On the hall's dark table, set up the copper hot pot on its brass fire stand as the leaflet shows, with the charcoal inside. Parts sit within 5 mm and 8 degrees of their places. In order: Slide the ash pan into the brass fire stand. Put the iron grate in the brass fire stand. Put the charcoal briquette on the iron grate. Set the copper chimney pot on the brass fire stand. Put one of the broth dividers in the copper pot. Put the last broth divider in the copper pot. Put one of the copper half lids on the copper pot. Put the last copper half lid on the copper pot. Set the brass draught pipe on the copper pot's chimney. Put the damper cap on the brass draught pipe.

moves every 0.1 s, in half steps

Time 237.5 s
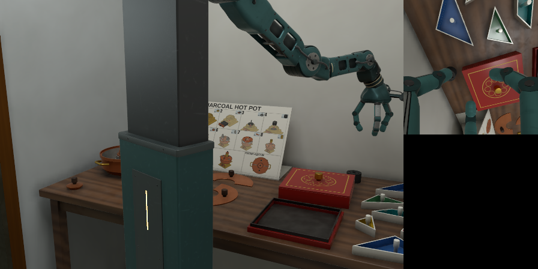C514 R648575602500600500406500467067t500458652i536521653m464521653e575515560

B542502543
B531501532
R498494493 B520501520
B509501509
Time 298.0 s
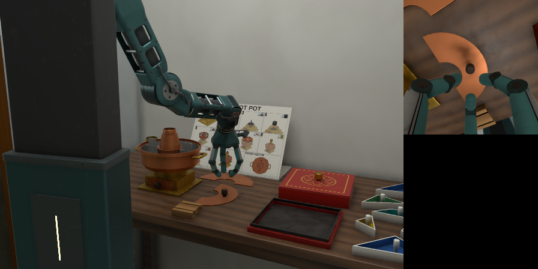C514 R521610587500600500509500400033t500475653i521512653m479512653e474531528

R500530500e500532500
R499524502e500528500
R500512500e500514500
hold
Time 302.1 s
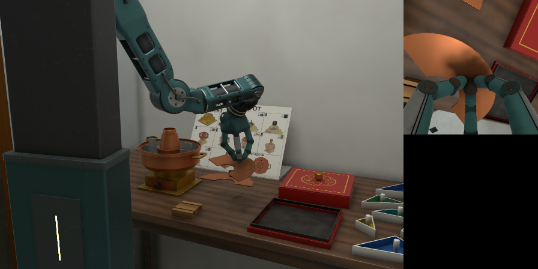C514 R533593571517598512587490451015t500484651i513508652m486508652e480535524

R524534461491426474500
R524530461490428472500
R521530463486428475500
R521528464483430478500
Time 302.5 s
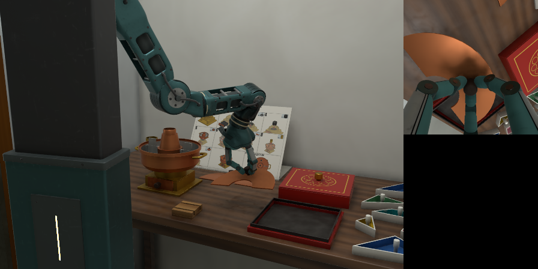C514 R538601563528594517595470505015t500484651i513508652m486508652e480536523

R514522473480434482500
R501514484478436481500
R477496501483436478500
R453478517486438475500
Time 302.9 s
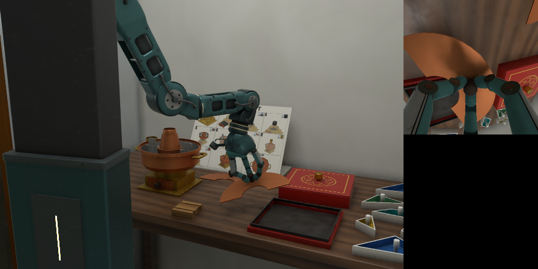C514 R539604559533593519579462549015t500484651i513508652m486508652e476537523

R436468527488438476500
R428464531490436478500
R428464533490436478500
R430464533487436480500
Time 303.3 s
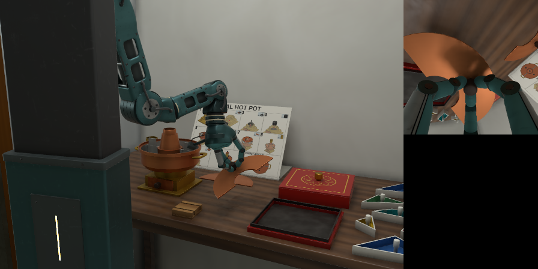C514 R525597565537588528539457582015t500484651i513508652m486508652e460543518

R429462535485436481500
R427462537485434481500
R424462538484432483500
R422460538484430483500
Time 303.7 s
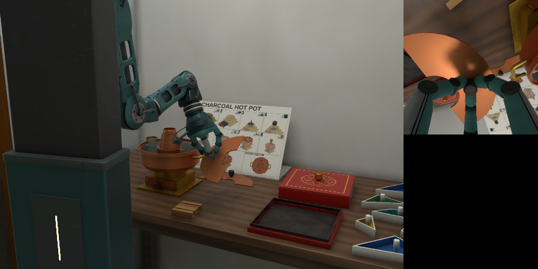C514 R507588574533587537481467593015t500484651i513508652m486508652e451544514

R422458538482428482500
R422458539482426484500
R421458541479426487500
R421458541474426490500
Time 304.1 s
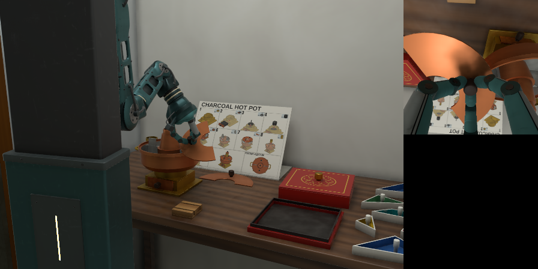C514 R489578583522589539431485571015t500484651i513508652m486508652e448545512

R423462542469426493500
R425468543468426495500
R427478541467428499500
R430494538465432500500
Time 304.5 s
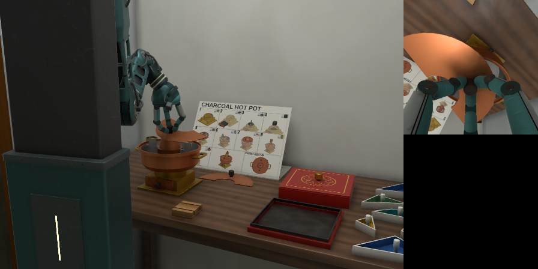C514 R474572591509596527405500531015t500484651i513508652m486508652e447543522

R438522532466438502500
R450548527470450504500
R475556522479470502500
R496552520487488502500
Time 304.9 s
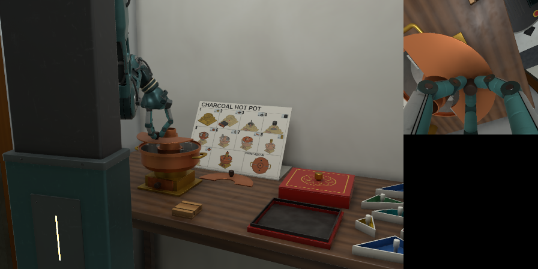C514 R461580598501600502401501488015t500484651i513508652m486508652e445541530

R508540521
R513528520
R509514513
hold
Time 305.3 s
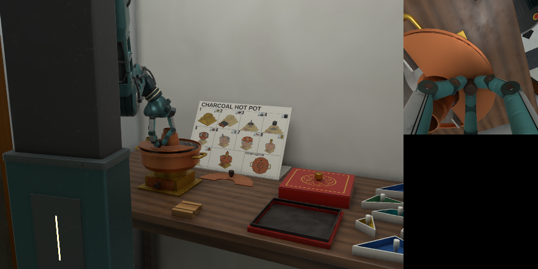C514 R463587602500600500401500487015t500484651i513508652m486508652e446540534

hold
hold
R501500498
R502502499504500499500
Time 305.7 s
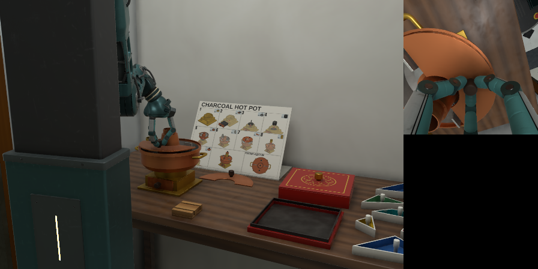C514 R463587601500600500401500487015t500484651i513508652m486508652e446540534

R502504499
R501506498
R500508500
R500508500i473485481m528483479
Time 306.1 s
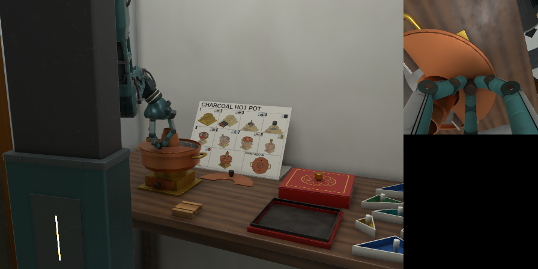C514 R464588601500600502401500487015t500484651i513508652m486508652e446540532

R500506500i473485481m528483479
R500508500i473485481m528482479
R500506500i473485481m528482479
Ri473485481m528482479
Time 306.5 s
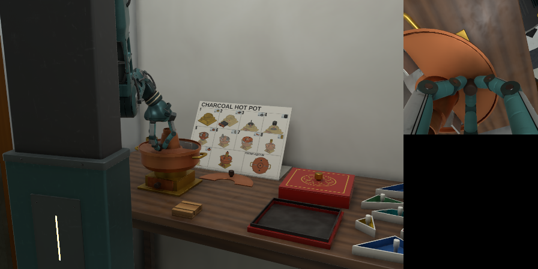C514 R464590601500600502401500487015t500484651i513508652m486508652e446540532

Ri473485481m528482479
Ri473485481m528482479
Ri473485481m528482479
R500502500t500511495i486492492m515490491
Rt500499500i499500500m501500500
Ri501500500m499500500
Rt500499500i501501500m499501500
Rt500499500i501501500m499501500
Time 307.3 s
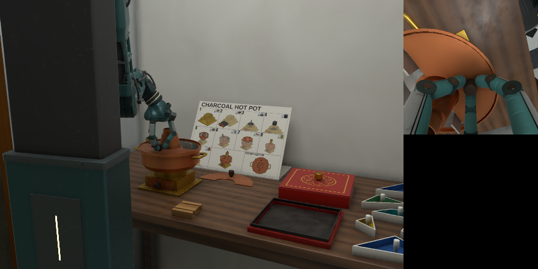C514 R464590601500600502401500487020t500482652i515509652m484509653e446540532

Rt500498500i502501500m498501500
Rt500498499m498501499
hold
Rt500499500i502501500
Rt500499501m499501500
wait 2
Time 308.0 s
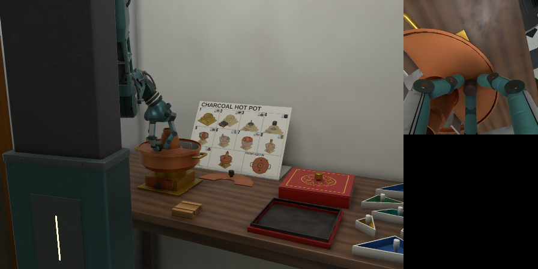C514 R464590601500600502401500487025t500479652i518510652m482511652e446540532

R500472500498500499500
R504442501t500497500i503502500m497502500
R516420511498496499500
R532412518496490501500t500497500
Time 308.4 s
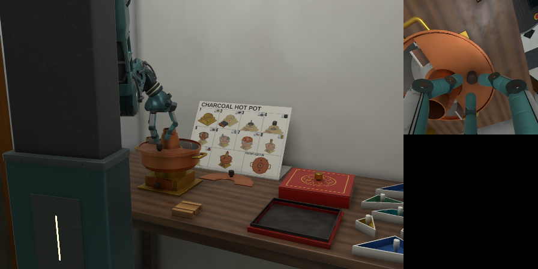C514 R465580602500600501401501486030t500477652i520512652m479512652e446539535

R554424530498484501500
R573446542500478500500
R586460548500476500500
R589466551500476500500
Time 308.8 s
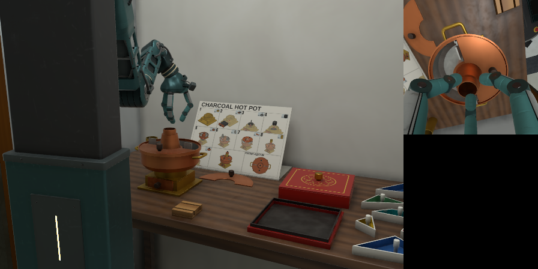C514 R480566611500600500404500471033t500475652i521512652m478512652e453534546

R589468551501474498500
R588468549501474498500
R588468549500474500500
R589468551502474501500
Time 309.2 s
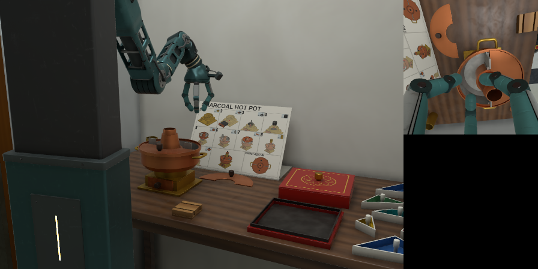C514 R497560620500600499411499455033t500475652i521512652m478512652e464526556

R589468551502476499500
R587470551502476499500
R585470550502474499500
R582470547502476499500
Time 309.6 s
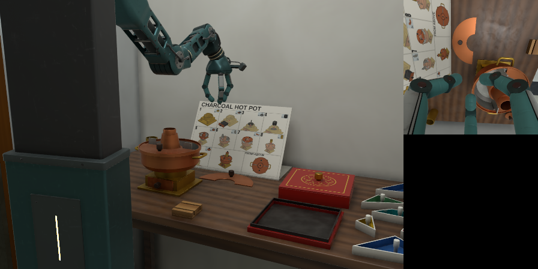C514 R519552633500600499423500436033t500475652i521512652m478512652e476512565

R566476538502482501500
R545484526500488500500
R521492513501492498500
R505498504502498499500
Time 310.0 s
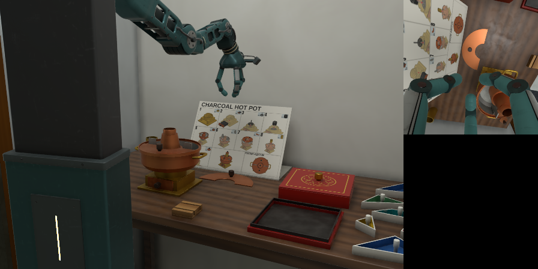C514 R530549639500600499430499429033t500475652i521512652m478512652e484499570

hold
hold
hold
R500504500
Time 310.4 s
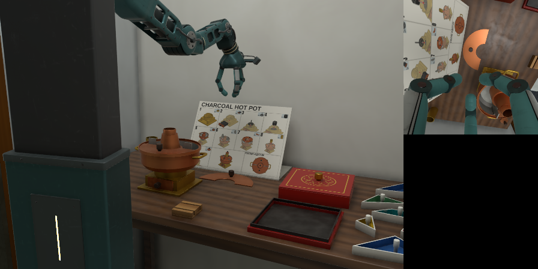C514 R530549639500600500430500429033t500475652i521512652m478512652e484500570

R500512500e500514500
R498522499e500526500
R498530499e500534500
R499538502e500536500
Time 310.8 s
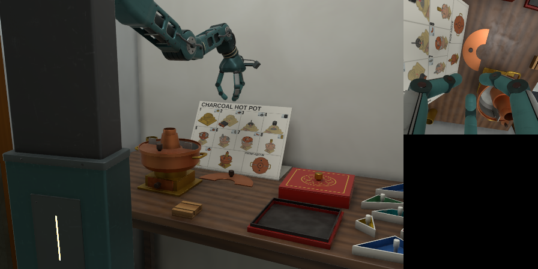C514 R530553639500600500430500429033t500475652i521512652m478512652e484504570

R500546500e500540500
R500548500e500540500
R500544500e500540500
R500542500e500540500
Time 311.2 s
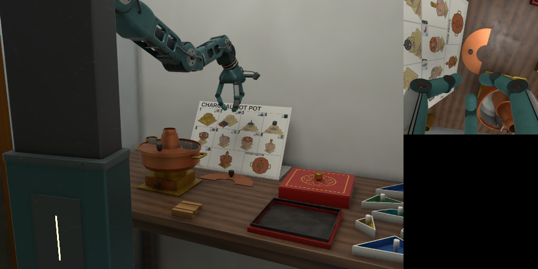C514 R530564639500600500430500429033t500475652i521512652m478512652e484513570

R500538500e500540500
R500538500e500540500
R500540500e500540500
R500538500e500540500
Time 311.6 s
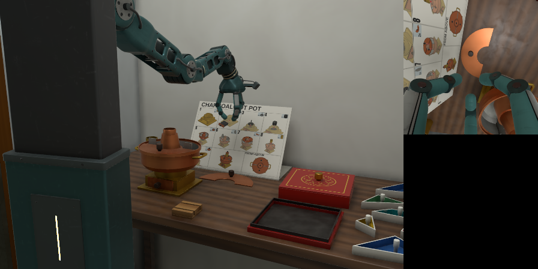C514 R530572639500600500430500429033t500475652i521512652m478512652e484522570

R500540500e500540500
R500540500e500540500
R500538500e500540500
R500540500e500540500
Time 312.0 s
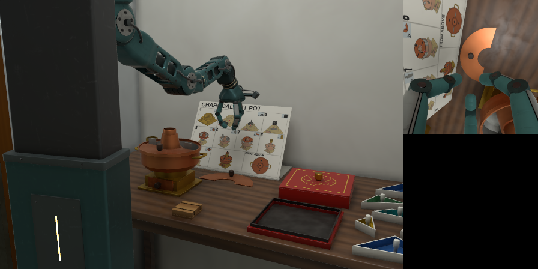C514 R530581639500600500430500429033t500475652i521512652m478512652e484531570

R500538500e500540500
R500540500e500540500
R500540500e500540500
R500540500e500540500
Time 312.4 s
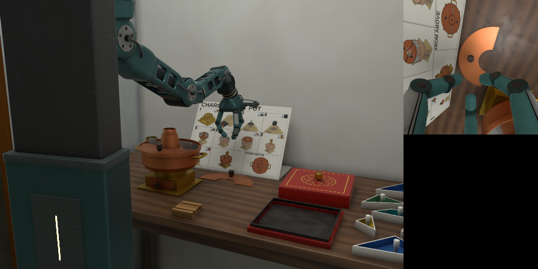C514 R530590639500600500430500429033t500475652i521512652m478512652e484540570

R500540500e500540500
R500540500e500540500
R500540500e500540500
R500538500e500540500
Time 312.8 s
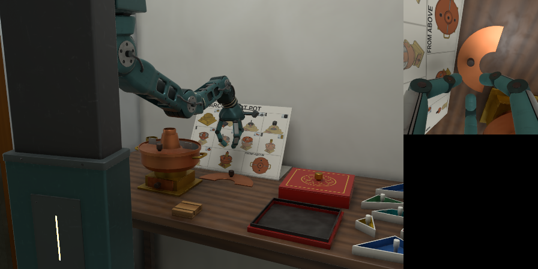C514 R530599639500600500430500429033t500475652i521512652m478512652e484549570

R500540500e500540500
R500538500e500540500
R500540500e500540500
R500540500e500540500
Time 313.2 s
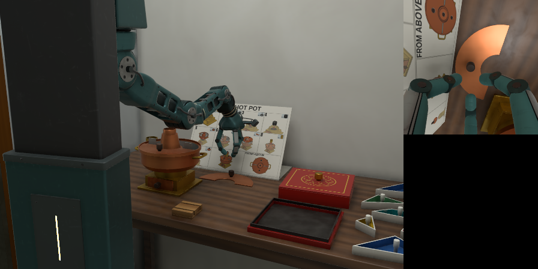C514 R530608639500600500430500429033t500475652i521512652m478512652e484558570

R500536500e500540500
R500526500e500540500
R500516500e500528500
R500508500
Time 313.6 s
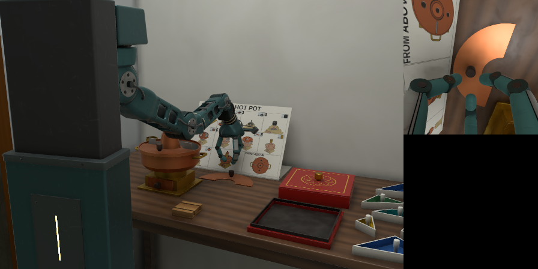C514 R530614639500600500430500429033t500475652i521512652m478512652e484566570

hold
hold
hold
R501506498
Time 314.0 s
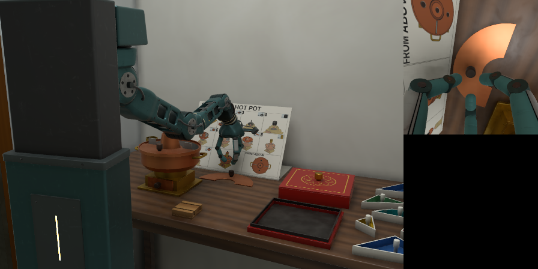C514 R530614639500600500430500429033t500475652i521512652m478512652e484566570

R501522498i499499500
R502538499t500505498i493496497m506496498
R502546501t500502500i498499500m501499500
R502544501t500502500i496498499m503498499
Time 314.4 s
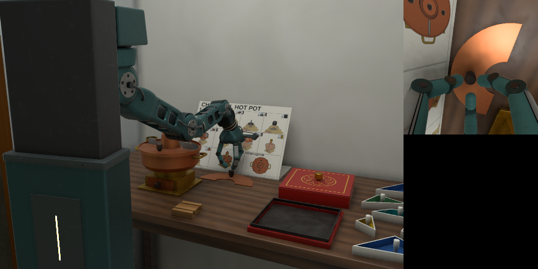C514 R530621639500600500430500429025t500478651i517510651m481511651e484566569

R500536500t500507498i490494496m509495496
R500528500t500501500i499499500m501500500
R500516500t500498501i504503502m497502502
Rt500496502i507504503m495503503
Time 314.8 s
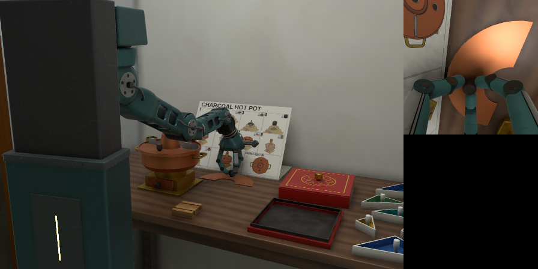C514 R530627639500600500430500429022t500479652i516509651m483510651e484566569

Ri504503502m497502502
Rt500502500i498499500m501499500
Rt500505500i495497500m505497500
Rt500505500
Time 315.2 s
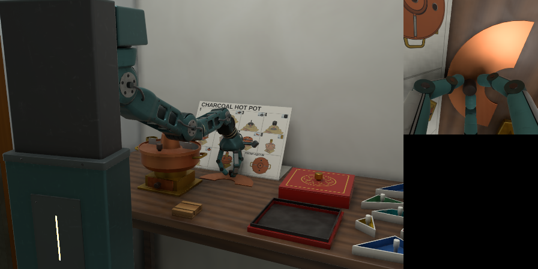C514 R530627639500600500430500429024t500480652i517510653m482510653e484566569

Rt500505500i495497500m504497500
Rt500499500i495497500m501500500
Rt500501499i498499499m502499499
Rt500510495i488493493m513492493
Rt500519491i480488486m523487486
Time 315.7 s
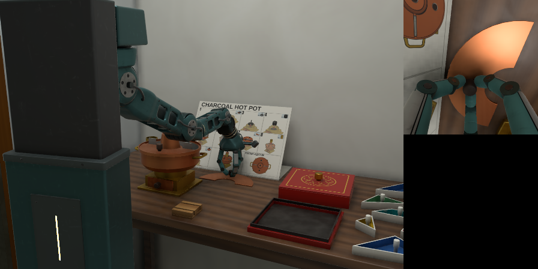C514 R530627639500600500430500429018t500482653i514508653m484509653e484566569

hold
hold
R500474500i480488487m522487486
R498446499t500517491i479488486m523486485
